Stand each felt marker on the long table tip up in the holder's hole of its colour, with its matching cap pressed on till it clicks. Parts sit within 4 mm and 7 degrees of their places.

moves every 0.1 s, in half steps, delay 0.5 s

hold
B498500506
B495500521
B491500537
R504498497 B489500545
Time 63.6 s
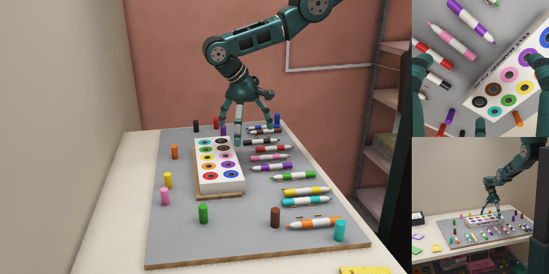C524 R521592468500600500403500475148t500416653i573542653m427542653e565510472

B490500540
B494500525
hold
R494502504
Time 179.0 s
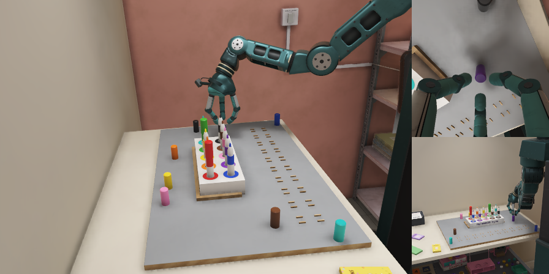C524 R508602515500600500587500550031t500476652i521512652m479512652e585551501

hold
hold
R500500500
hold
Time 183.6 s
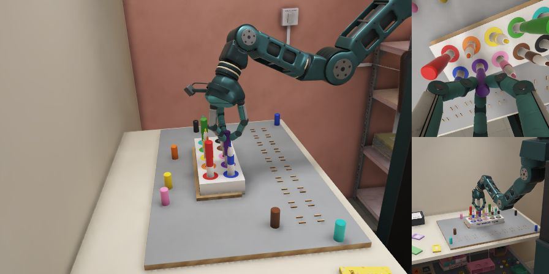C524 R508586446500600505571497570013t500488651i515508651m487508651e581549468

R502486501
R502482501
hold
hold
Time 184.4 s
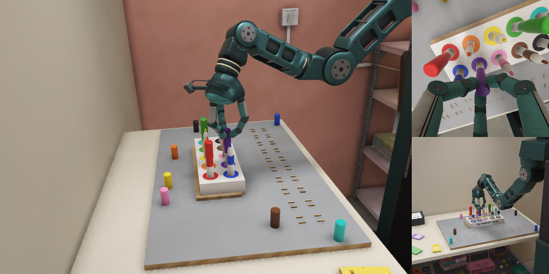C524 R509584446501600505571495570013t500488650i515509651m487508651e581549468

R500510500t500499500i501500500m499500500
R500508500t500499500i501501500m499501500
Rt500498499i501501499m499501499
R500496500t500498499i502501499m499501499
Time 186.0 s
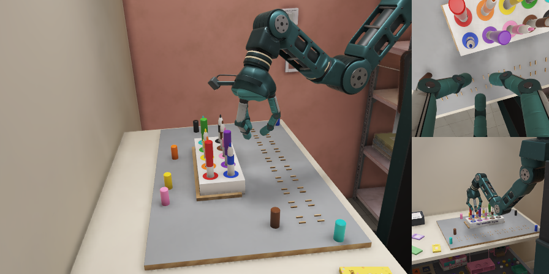C524 R529579429501599511560491579031t500476652i521512652m479512652e591555459

R568550402489476499500
R565550404491478500500
R552540421490482502500
R540530443492488503500
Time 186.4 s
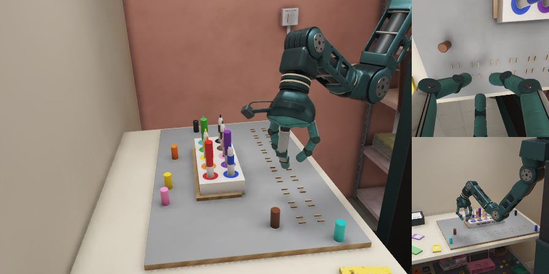C524 R546589407502600509544492589031t500476653i521512652m479512652e601559452

R521516470495494502500
hold
hold
hold
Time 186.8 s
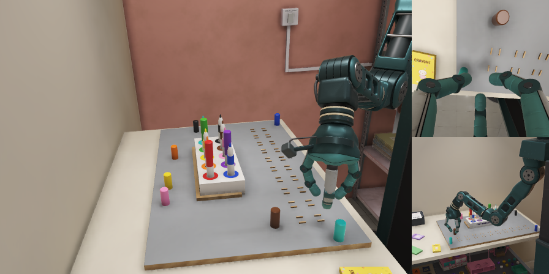C524 R559599386500600502529498596031t500476653i521512652m479512652e608561447

hold
R500510500
R499522497499500497500
R499528497
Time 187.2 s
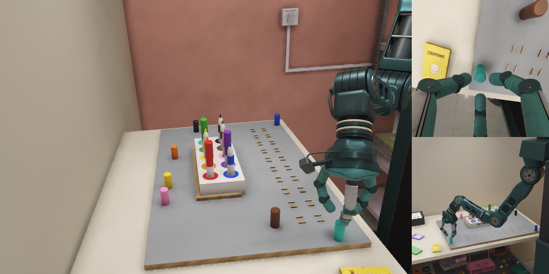C524 R562602382499600500526500597031t500476653i521512652m479512652e610561446

R498528499
R500522500
R500514500
hold
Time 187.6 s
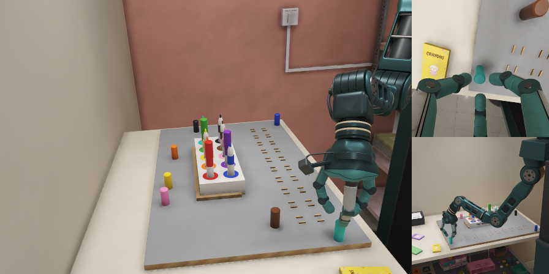C524 R562604382500600500526500596031t500476653i521512652m479512652e610562446

R500502500
hold
hold
R500502500t500503500i498499500m501499501
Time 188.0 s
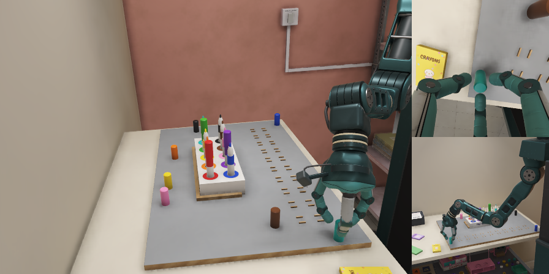C524 R562609382501600500526500596031t500476653i521512652m479512652e610562447

R500504500t500505500i496498500m503498501
R500504500t500505500m504498500
Rt500505500i496498500m505497500
R500492500t500505500i496498500m505497500
R498480504t500505500i496498500m505497500
R485470522504502497500t500505500i496497500m505497500
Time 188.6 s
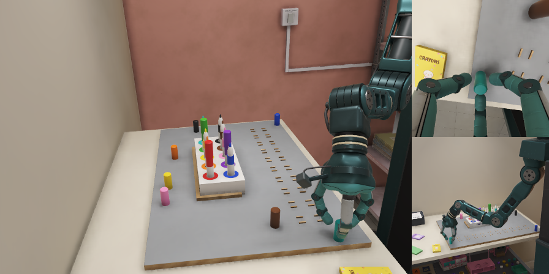C524 R562609382501600500526500596030t500477653i520512652m479512652e610562447

R470466546508506493500t500505498i494496497m507496497
R451460572512508488500t500514492i482490489m519489488
R439458593513508486500t500522486i472484479m529484478
R432458603514508484500t500524485i470483477m531482476
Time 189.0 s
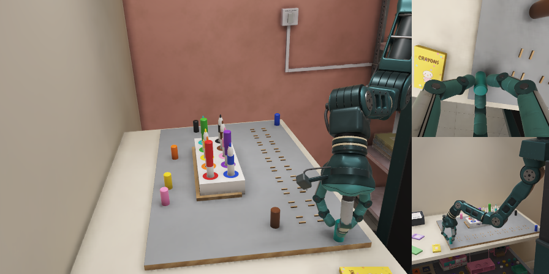C524 R562609382501600500526500596019t500483653i516509653m484509653e610562447

R433460606512510484500m530483477
R434462604509510485500
R434462604508510484500
R432460603503508484500
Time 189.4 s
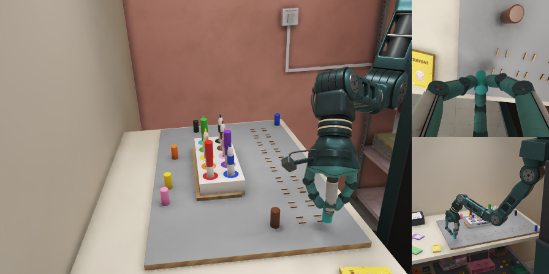C524 R554600394507600506530492595014t500485652i514508652m486508653e602559449

R432460603501508487500
R434462604499508493500
R434462604495508496500
R432460603493508501500
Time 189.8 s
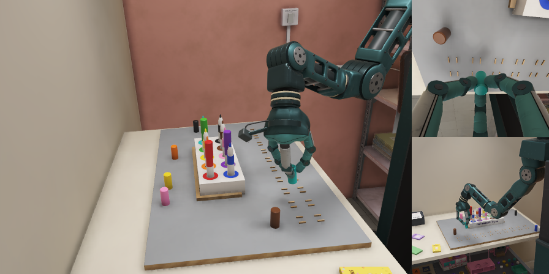C524 R540592418520597512535481592013t500486652i514508652m487508652e589553456

R432462603494506508500
R428468601493506514500
R425472600493506519500
R421482598495506524500
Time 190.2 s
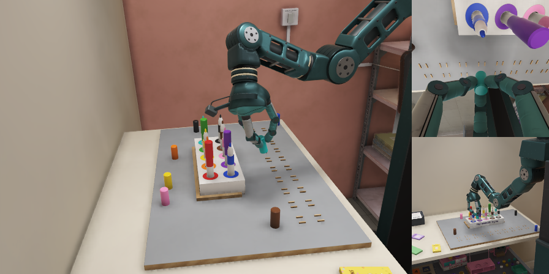C524 R525583441528595510539479589013t500486652i514508652m487508652e576543467

R422494592497504530500
R435500573497504525500
R451500552498504519500
R474502528500502513500
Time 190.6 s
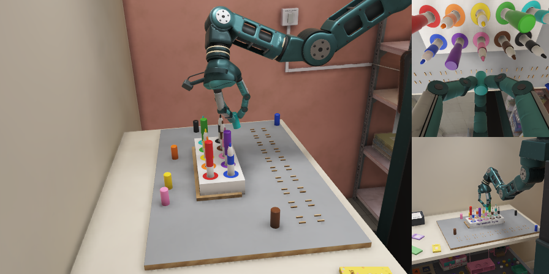C524 R510575463522597503545487588013t500486652i514508652m487508652e568534480

hold
hold
R499498497500500500500
hold
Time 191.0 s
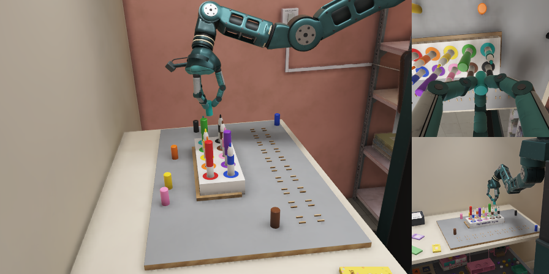C524 R494574482505600500550498587013t500486652i514508652m487508652e565528490

hold
R503506499499500497500
R504514500
R504522500
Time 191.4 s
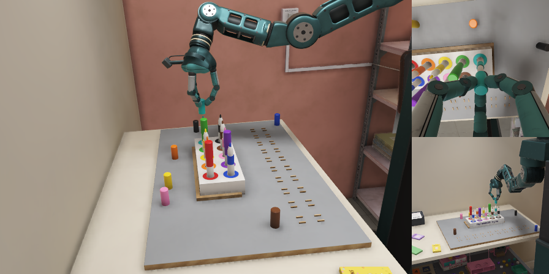C524 R492574484500600500550500586013t500486652i514508652m487508652e565528490

R504532502
R500536500
R500536500
R501536498
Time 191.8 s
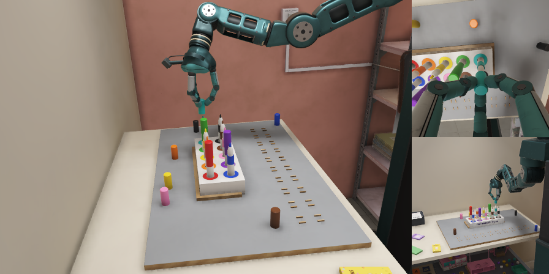C524 R492575483501600500550500586013t500486652i514508652m487508652e565528490

R501536498
R501532498
R504538500
R504540502500500496500
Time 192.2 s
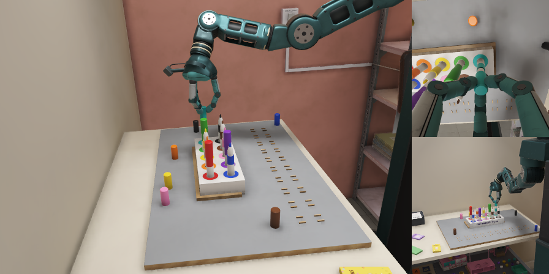C524 R492582484502600500550500586013t500486652i514508652m487508652e566530490

R502536501
R502522501
R504506500
R504494500
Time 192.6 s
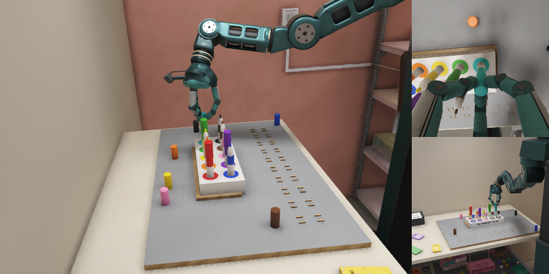C524 R492586483500600499550501586013t500486651i514508651m487508652e565529490

R502486501
R502486501
R502490501
hold
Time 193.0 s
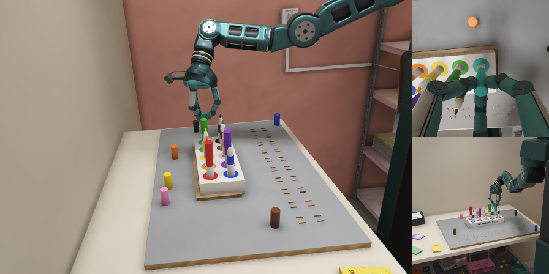C524 R492585483501600499550500586013t500486651i514508651m487508651e565529490

hold
R498506499t500521488i474485481m527484480
R501510498t500510495i487493493m513492493
R501508498t500499500i500500501m500500501
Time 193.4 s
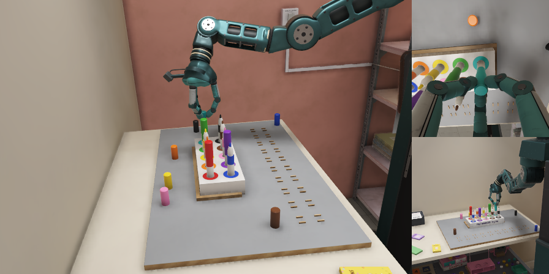C524 R492583484502600499550500586013t500486651i514508651m487508652e566529490

R500506500i501500500m499500500
Rt500499500i501501500m499501500
R500498500t500499499i501501499m499501499
R500488500t500497499i503502499m497502499
